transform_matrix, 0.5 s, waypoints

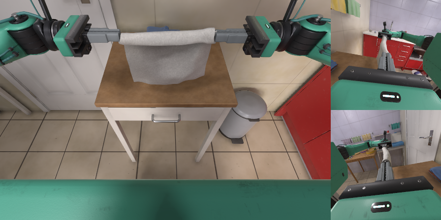R 502 -134 1058, 1 100 0, 100 -1 -2, 3. L 497 123 1062, -1 -100 0, -100 1 3, 2. Base. Head 0 56. Camera 125 0 1288, 56 0 -83, 0 -100 0
right matrix: 0.024 1.000 0.007 0.502 -0.001 -0.007 1.000 -0.134 1.000 -0.024 0.001 1.058; gripper: 0.003
left matrix: 0.028 -1.000 -0.010 0.497 0.005 0.010 -1.000 0.123 1.000 0.028 0.005 1.062; gripper: 0.002
base: 0.000 0.000 0.000
head: 0.001 0.977

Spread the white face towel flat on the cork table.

right matrix: -0.179 0.984 0.005 0.510 0.000 -0.005 1.000 -0.134 0.984 0.179 0.001 1.066; gripper: 0.000
left matrix: -0.172 -0.985 -0.011 0.503 0.004 0.011 -1.000 0.123 0.985 -0.172 0.002 1.070; gripper: 0.000
head: 0.001 0.964
